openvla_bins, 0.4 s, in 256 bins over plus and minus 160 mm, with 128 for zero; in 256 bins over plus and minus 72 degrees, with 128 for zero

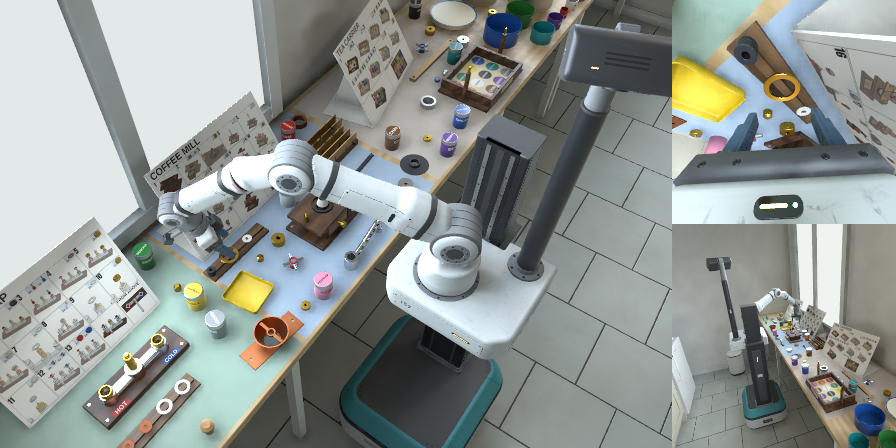R -301 52 1662, 44 39 81, -40 -72 57, 70. Base. Camera 1410, 0 -62 -78

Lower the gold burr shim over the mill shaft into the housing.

128 145 149 128 128 128 163 128 128 128
